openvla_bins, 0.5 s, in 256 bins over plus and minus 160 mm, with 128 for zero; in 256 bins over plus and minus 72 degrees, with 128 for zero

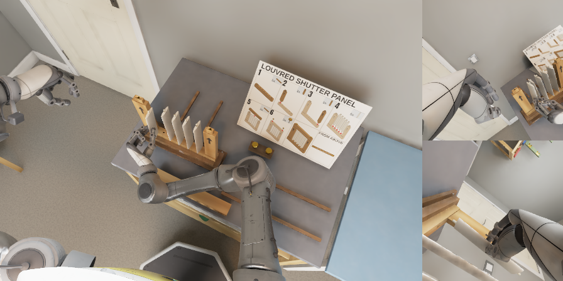R -225 -37 1024, 33 -87 37, -94 -30 15, 2, tips 16 38 134, 25 57 135, 6 55 135, -11 47 60. L -392 -123 786, 17 26 95, -50 85 -15, 14, tips 16 -33 134, 25 -63 135, 7 -63 136, -11 -41 63. Base. Camera 1100, -2 -42 -91

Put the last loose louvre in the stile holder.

129 119 136 128 128 128 1 127 127 128 128 128 128 129 129 129 128 128 128 128 128 128 128 128 128 35 128 128 128 128 128 128 128 128 128 128 128 128 128 128 128
